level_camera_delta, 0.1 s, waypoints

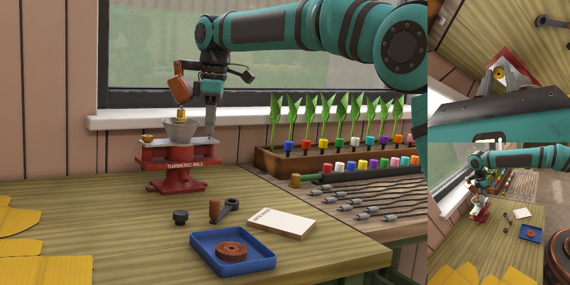R 6 229 1115, 0 100 -1, -8 -1 -100, 24. Camera 372, 2 23 97, 100 -7 0

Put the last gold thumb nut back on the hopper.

R500506500501501499476
